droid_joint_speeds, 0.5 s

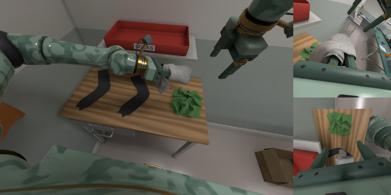R joints 133 36 -119 108 -95 84 115, 466 -161 1196, 20 3 -98, -95 -25 -21, 84. L joints 93 41 -104 115 -89 7 5, 451 -26 1140, 24 -92 -32, -90 -33 28, 17. Torso joints 406. Base. Head 11 54. Camera 115 14 1433, 57 12 -81, 20 -98 0

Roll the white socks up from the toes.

[0.00, 0.00, 0.00, 0.00, 0.00, 0.00, 0.00, 0.24, -0.17, 0.02, 0.21, 0.00, -0.05, -0.08, -0.24, 0.84, -0.001, 0.000, 0.000, 0.000, 0.00, 0.00]
